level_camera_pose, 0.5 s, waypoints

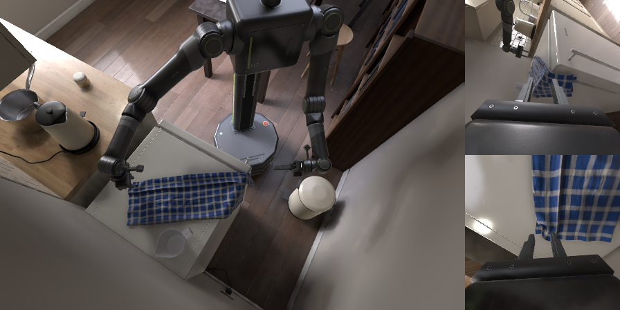R -439 1045 321, 0 100 0, 23 0 -97, 32. L 217 1047 395, -99 16 1, 15 95 26, 37. Camera 1103, 1 92 40, 100 -1 0
R390761330500600500523500403032 L554762349401516501515595526037

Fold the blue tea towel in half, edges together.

R430760331513599502518500402037
